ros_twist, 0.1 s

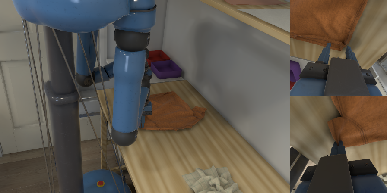R 251 -11 803, 5 -2 -100, 91 -41 5, 4. L 358 211 859, 7 -1 -100, -100 1 -7, 50. Base. Camera -290 -1008 1665, 41 75 -52, 89 -44 7

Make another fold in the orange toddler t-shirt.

right_twist: {linear: {x: 0.000, y: 0.000, z: 0.000}, angular: {x: 0.00, y: 0.00, z: 0.00}}
right_gripper: {position: 0.000}
left_twist: {linear: {x: -0.079, y: 0.036, z: -0.009}, angular: {x: 0.03, y: 0.02, z: -0.04}}
left_gripper: {position: 0.050}
cmd_vel: {linear: {x: 0.000, y: 0.000}, angular: {z: 0.00}}
